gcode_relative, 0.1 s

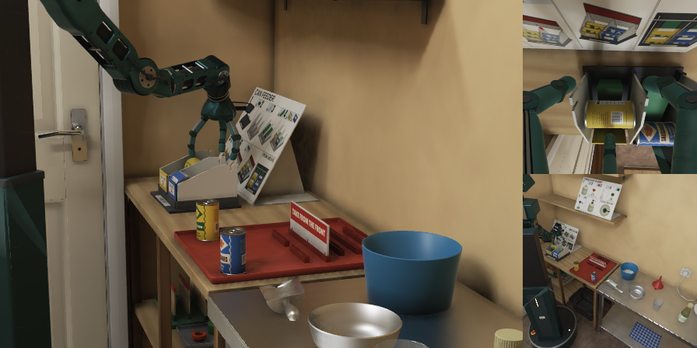R 638 -60 123, -1 4 -100, -93 -36 0, 106, tips 0 -57 153, 49 28 153, -61 35 153. Base. Camera -1314 -1400 587, 83 51 -22, 52 -85 1

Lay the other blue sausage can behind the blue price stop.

G91 G1 X-5.6 Y-6.9 Z13.3 A0.7 B0.5 C0.0 S97.1
M100 (thumb) 0.0 5.0 0.0
M100 (index) -2.0 -1.0 0.0
M100 (middle) 5.0 -3.0 0.0
